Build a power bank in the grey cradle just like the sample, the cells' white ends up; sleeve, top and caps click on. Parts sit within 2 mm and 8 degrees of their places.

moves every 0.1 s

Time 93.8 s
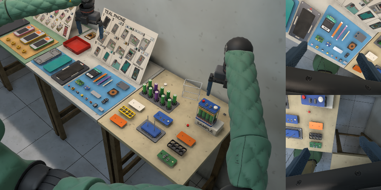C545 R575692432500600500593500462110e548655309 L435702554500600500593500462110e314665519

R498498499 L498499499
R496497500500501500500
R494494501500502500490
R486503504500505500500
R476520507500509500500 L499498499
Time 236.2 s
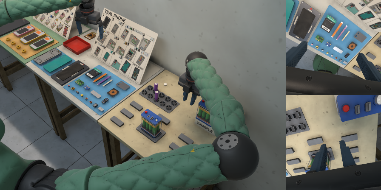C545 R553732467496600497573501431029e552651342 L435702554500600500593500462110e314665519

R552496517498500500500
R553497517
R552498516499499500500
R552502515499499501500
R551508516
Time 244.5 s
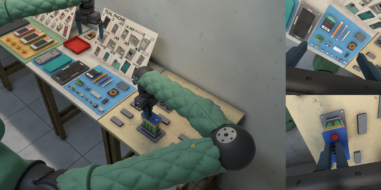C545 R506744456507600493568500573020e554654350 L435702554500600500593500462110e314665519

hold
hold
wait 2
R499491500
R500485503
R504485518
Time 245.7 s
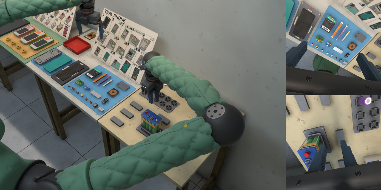C545 R513742480505600494568501573032e550650368 L435702554500600500593500462110e314665519

R514509551502500501500
R514509550502500501500
R514509551503500501500
R515510551503500501500
R515510551502500501500
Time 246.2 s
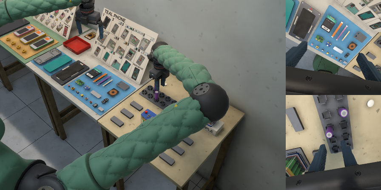C545 R522748508502600497568501573032e545653391 L435702554500600500593500462110e314665519

R515510551502500501500
R515511551502500501500
R514515547502500501500
R510525537
R508533525502500500500
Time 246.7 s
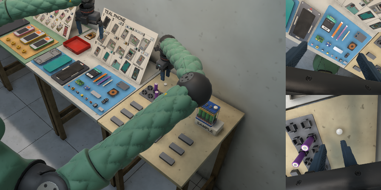C545 R530757534500600499568501573032e538663413 L435702554500600500593500462110e314665519

R504529512
R501519503
R499508499
R499501499
hold
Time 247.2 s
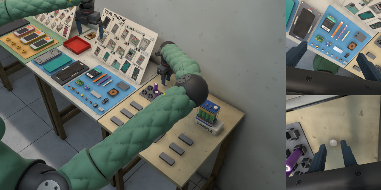C545 R532767537500600500568500573032e538668417 L435702554500600500593500462110e314665519

hold
R499503500
R498507500
R498508500
R498507499e494508513
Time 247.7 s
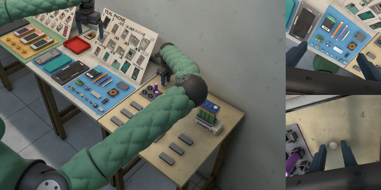C545 R531770537500600500568500573032e538669418 L435702554500600500593500462110e314665519

R499504499e494506512
hold
hold
R499499499500500500478
hold
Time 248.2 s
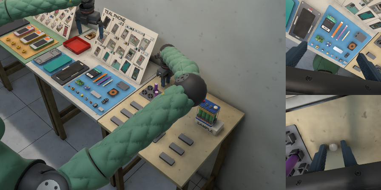C545 R531772537500600500568500573032e537669418 L435702554500600500593500462110e314665519

hold
hold
hold
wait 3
R499490499
R499481498
